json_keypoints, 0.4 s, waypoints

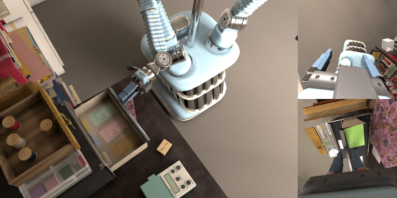R 251 -591 142, 26 -97 0, 0 0 -100, 30. L 425 202 163, 0 0 -100, 0 -100 0, 94. Camera 671 -723 1026, -37 22 -90, 54 84 -2
{"right": {"points": [219.8, -475.3, 141.8, 251.1, -591.1, 167.0, 251.0, -591.2, 116.7]}, "left": {"points": [425.2, 202.2, 283.3, 425.0, 145.2, 163.3, 425.0, 259.2, 163.3]}}

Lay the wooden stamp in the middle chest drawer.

{"right": {"points": [231.4, -424.4, 149.1, 269.0, -540.6, 188.0, 258.9, -538.8, 98.3]}, "left": {"points": [425.0, 202.3, 283.4, 424.8, 145.2, 163.5, 424.8, 259.2, 163.4]}}
